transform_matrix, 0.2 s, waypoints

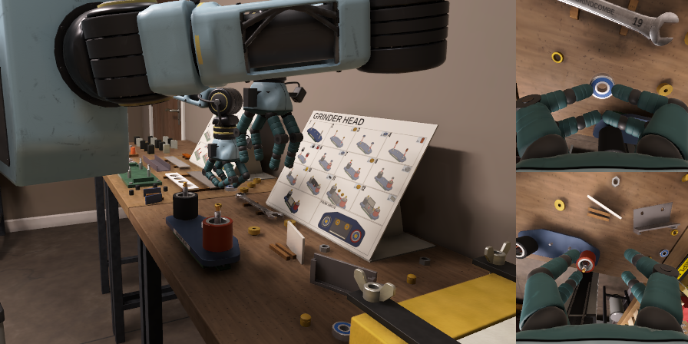R 362 -139 205, 0 0 -100, 1 -100 0, 60, tips 19 -38 131, 19 38 131, -19 38 131, -19 -38 131. L 470 121 71, 1 0 -100, 2 -100 0, 20, tips 19 18 109, 19 -18 109, -19 -9 105, -19 8 106. Base. Camera -129 -654 334, 66 72 -21, 74 -67 3
right matrix: 1.000 0.014 0.000 0.362 0.014 -1.000 0.004 -0.139 0.000 -0.004 -1.000 0.205; gripper: 0.060; thumb: 0.019 -0.038 0.131; index: 0.019 0.038 0.131; middle: -0.019 0.038 0.131; ring: -0.019 -0.038 0.131
left matrix: 1.000 0.016 0.006 0.470 0.016 -1.000 -0.004 0.121 0.006 0.004 -1.000 0.071; gripper: 0.020; thumb: 0.019 0.018 0.109; index: 0.019 -0.018 0.109; middle: -0.019 -0.009 0.105; ring: -0.019 0.008 0.106
base: 0.000 0.000 0.000

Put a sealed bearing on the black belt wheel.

right matrix: 1.000 0.007 0.004 0.362 0.007 -1.000 -0.005 -0.139 0.004 0.005 -1.000 0.205; middle: -0.019 0.039 0.131
left matrix: 1.000 0.006 0.002 0.387 0.006 -1.000 -0.002 0.108 0.002 0.002 -1.000 0.145; gripper: 0.005; thumb: 0.019 0.014 0.107; index: 0.019 -0.011 0.105; middle: -0.019 -0.008 0.105; ring: -0.019 0.009 0.106
